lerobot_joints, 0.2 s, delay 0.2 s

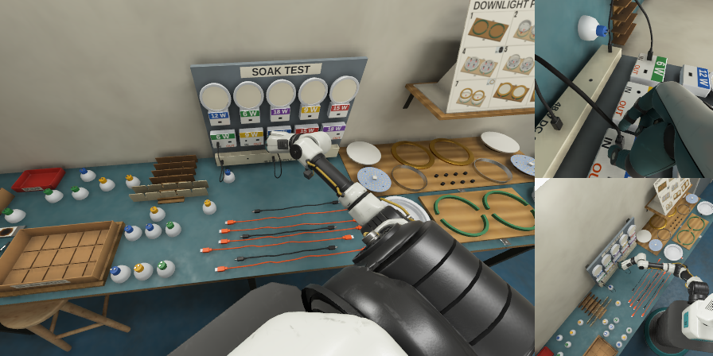R joints 7 41 93 57 -37 -86, 562 -455 151, 72 -41 -56, 49 87 0, 11, tips 15 29 124, 15 66 125, 7 43 72, -10 41 64, -22 40 57. Torso joints 438. Base. Head -36 50. Camera 54 -51 717, 52 -38 -77, -59 -81 0
{"j1.pos": 6.6, "j2.pos": 40.9, "j3.pos": 93.2, "j4.pos": 56.7, "j5.pos": -36.8, "j6.pos": -85.5, "grip.pos": 11, "thumb_x.pos": 15.3, "thumb_y.pos": 28.8, "thumb_z.pos": 123.9, "index_x.pos": 15.0, "index_y.pos": 65.7, "index_z.pos": 125.3, "middle_x.pos": 6.6, "middle_y.pos": 43.2, "middle_z.pos": 72.4, "ring_x.pos": -9.8, "ring_y.pos": 41.1, "ring_z.pos": 64.1, "little_x.pos": -21.9, "little_y.pos": 39.9, "little_z.pos": 57.4, "t1.pos": 438.3, "forward.pos": 0.0, "left.pos": 0.0, "turn_left.pos": 0.0, "pan.pos": -36.0, "tilt.pos": 49.7}

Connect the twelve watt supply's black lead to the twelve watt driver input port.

{"j1.pos": 6.7, "j2.pos": 40.8, "j3.pos": 93.1, "j4.pos": 56.7, "j5.pos": -36.8, "j6.pos": -85.6, "grip.pos": 5, "thumb_x.pos": 15.3, "thumb_y.pos": 31.8, "thumb_z.pos": 123.9, "index_x.pos": 16.0, "index_y.pos": 60.5, "index_z.pos": 125.3, "middle_x.pos": 6.6, "middle_y.pos": 43.2, "middle_z.pos": 74.4, "ring_x.pos": -9.8, "ring_y.pos": 40.1, "ring_z.pos": 66.2, "little_x.pos": -20.9, "little_y.pos": 38.9, "little_z.pos": 59.9, "t1.pos": 438.3, "forward.pos": 0.0, "left.pos": 0.0, "turn_left.pos": 0.0, "pan.pos": -36.0, "tilt.pos": 49.7}
